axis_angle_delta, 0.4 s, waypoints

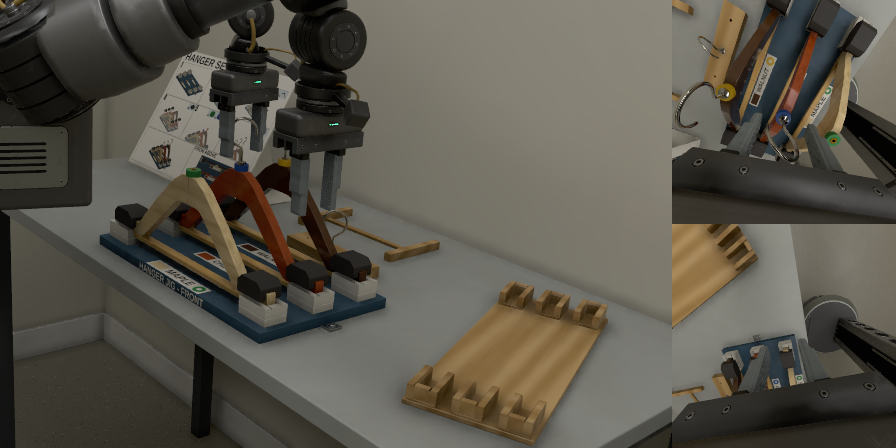R 401 -220 1043, 0 0 -100, -96 -28 0, 40. L 421 95 1039, 0 0 -100, -88 -47 0, 60. Base. Camera -73 -1178 1359, 45 84 -30, 89 -44 9

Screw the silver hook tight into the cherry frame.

right position: 0.0 0.0 0.0
left position: 0.0 0.1 0.0; rotation: 0.00 0.00 1.00 55.7
base: 0.0 0.0 0.0
